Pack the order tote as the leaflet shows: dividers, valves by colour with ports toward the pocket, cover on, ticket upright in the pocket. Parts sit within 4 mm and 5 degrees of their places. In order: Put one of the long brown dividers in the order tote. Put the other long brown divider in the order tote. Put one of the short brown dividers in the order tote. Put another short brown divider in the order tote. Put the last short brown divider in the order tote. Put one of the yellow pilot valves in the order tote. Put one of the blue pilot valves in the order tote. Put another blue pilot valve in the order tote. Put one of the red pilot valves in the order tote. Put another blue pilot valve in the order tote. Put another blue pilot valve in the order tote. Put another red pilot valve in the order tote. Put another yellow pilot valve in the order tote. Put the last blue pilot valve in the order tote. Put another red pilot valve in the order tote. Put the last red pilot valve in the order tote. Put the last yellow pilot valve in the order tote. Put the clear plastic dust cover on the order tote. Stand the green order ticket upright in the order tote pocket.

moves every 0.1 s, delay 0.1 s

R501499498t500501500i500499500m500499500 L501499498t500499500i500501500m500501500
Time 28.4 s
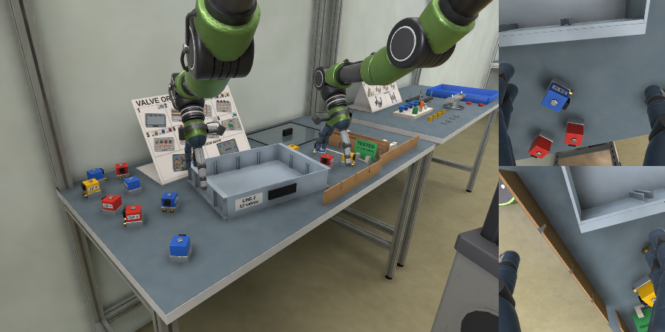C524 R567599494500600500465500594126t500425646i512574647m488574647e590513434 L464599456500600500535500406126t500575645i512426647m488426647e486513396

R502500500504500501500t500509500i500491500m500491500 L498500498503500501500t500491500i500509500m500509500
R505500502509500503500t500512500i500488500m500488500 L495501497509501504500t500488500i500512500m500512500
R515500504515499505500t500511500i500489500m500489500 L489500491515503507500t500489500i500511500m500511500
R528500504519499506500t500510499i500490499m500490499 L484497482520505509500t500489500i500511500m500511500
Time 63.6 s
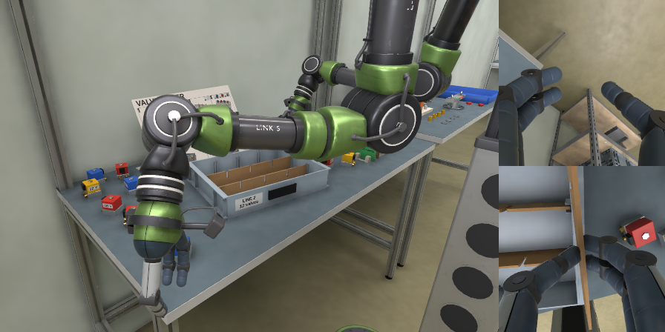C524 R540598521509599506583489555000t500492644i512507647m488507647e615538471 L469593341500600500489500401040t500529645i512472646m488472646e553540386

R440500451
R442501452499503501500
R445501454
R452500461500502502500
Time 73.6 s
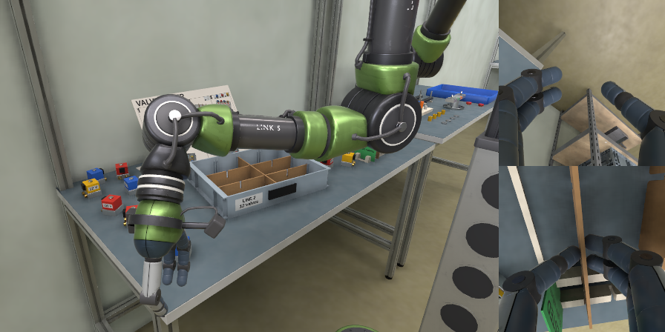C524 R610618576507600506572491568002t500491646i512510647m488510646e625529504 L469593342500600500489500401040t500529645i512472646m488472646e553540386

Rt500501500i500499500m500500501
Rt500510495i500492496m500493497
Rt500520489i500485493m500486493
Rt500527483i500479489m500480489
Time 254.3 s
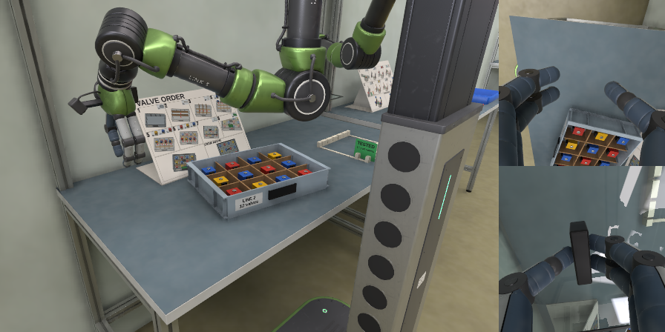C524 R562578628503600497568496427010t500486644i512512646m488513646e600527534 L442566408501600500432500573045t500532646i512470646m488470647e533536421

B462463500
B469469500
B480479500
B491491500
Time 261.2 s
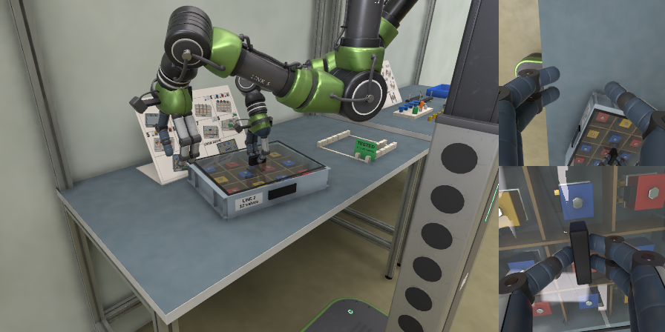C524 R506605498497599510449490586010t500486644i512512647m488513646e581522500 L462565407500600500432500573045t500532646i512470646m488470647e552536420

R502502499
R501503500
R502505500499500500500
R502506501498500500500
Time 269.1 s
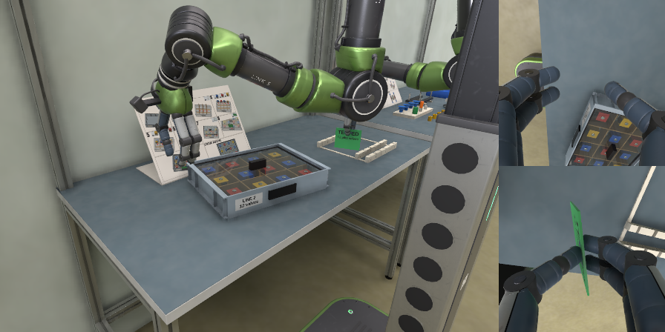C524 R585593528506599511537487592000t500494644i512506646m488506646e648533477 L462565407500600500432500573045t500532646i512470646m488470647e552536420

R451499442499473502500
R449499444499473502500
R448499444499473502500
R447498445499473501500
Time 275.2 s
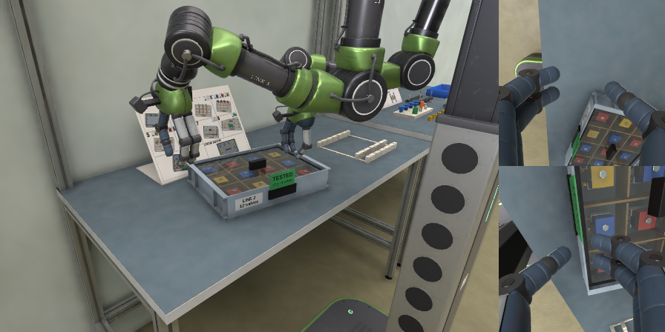C524 R532588470491599514452483586020t500480646i512518646m488518647e613535492 L462565407500600500432500573045t500532646i512470646m488470647e552536420

done
